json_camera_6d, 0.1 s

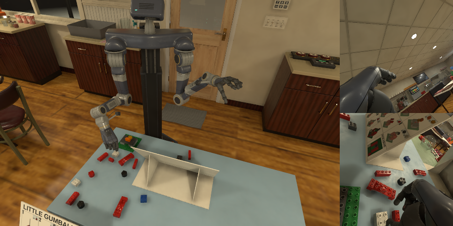R -333 210 1150, -2 79 61, 59 50 -63, 18, tips 16 23 124, 16 68 124, 6 43 73, -10 40 65, -21 39 59. L 305 -92 958, 32 83 -45, -15 51 84, 96, tips 15 12 123, 21 -106 124, 4 -106 125, -13 -107 122, -28 -104 102. Base. Camera 955, 3 -79 -61
{"right": {"position": [-0.333, 0.210, 1.150], "rotation": [0.804, -0.350, 0.480, 0.594, 0.501, -0.629], "gripper": 0.018, "thumb": [0.016, 0.023, 0.124], "index": [0.016, 0.068, 0.124], "middle": [0.006, 0.043, 0.073], "ring": [-0.010, 0.040, 0.065], "little": [-0.021, 0.039, 0.059]}, "left": {"position": [0.305, -0.092, 0.958], "rotation": [-0.934, 0.201, -0.294, -0.155, 0.513, 0.844], "gripper": 0.096, "thumb": [0.015, 0.012, 0.123], "index": [0.021, -0.106, 0.124], "middle": [0.004, -0.106, 0.125], "ring": [-0.013, -0.107, 0.122], "little": [-0.028, -0.104, 0.102]}, "base": [0.000, 0.000, 0.000]}

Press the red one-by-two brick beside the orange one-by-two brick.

{"right": {"position": [-0.345, 0.229, 1.138], "rotation": [0.643, -0.454, 0.616, 0.765, 0.412, -0.495], "gripper": 0.026, "thumb": [0.015, 0.018, 0.124], "index": [0.016, 0.075, 0.125], "middle": [0.007, 0.043, 0.075], "ring": [-0.010, 0.040, 0.066], "little": [-0.021, 0.038, 0.060]}, "left": {"position": [0.305, -0.092, 0.958], "rotation": [-0.934, 0.201, -0.294, -0.155, 0.513, 0.844], "gripper": 0.096, "thumb": [0.015, 0.012, 0.123], "index": [0.021, -0.106, 0.124], "middle": [0.004, -0.106, 0.125], "ring": [-0.013, -0.107, 0.122], "little": [-0.028, -0.104, 0.102]}, "base": [0.000, 0.000, 0.000]}
